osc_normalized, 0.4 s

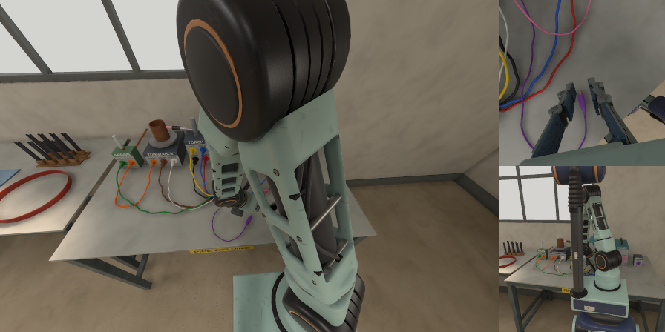R 355 92 870, 34 -29 -90, -46 -88 12, 26. Base. Head -4 46. Camera 0 129 1481, 69 -5 -72, -7 -100 0

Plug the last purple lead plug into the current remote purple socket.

[-0.123, 0.105, -0.042, -0.012, 0.002, -0.058, 0.62, 0.000, 0.000, 0.000, 0.000, 0.000]
